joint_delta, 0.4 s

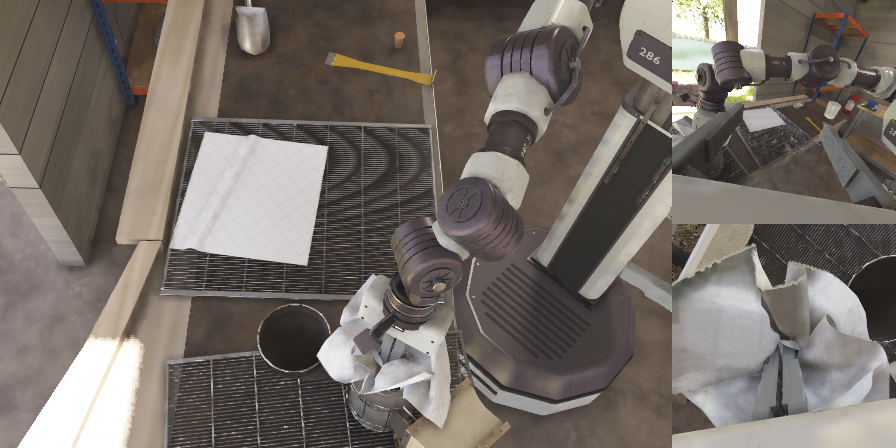R joints 96 -14 -143 24 -51 43 -48, 730 -28 170, 23 7 -97, 27 -96 0, 2. L joints 48 50 -15 106 -65 39 -116, 488 137 418, 5 -99 -11, -100 -5 -4, 104. Torso joints 809. Camera 1034 143 1056, -39 -37 -84, -71 70 3

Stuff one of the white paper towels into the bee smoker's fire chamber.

R466500492489528482512518
